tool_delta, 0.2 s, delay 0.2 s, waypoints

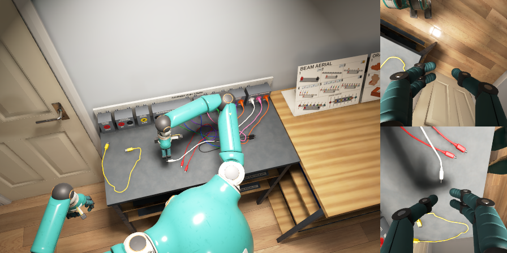R -96 1260 633, -2 100 -6, 21 -5 -98, 21, tips 0 -19 146, 12 19 147, -12 19 147. L -432 1237 337, 1 100 1, -77 1 -63, 28, tips 0 23 145, 12 -22 146, -12 -22 146. Base. Camera 1384, 2 85 53, 100 -2 0

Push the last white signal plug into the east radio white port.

R517498521500500501500t500500500i500501500m500500501 L500500500500500500501t500500500i500499500m500499500 B500500500
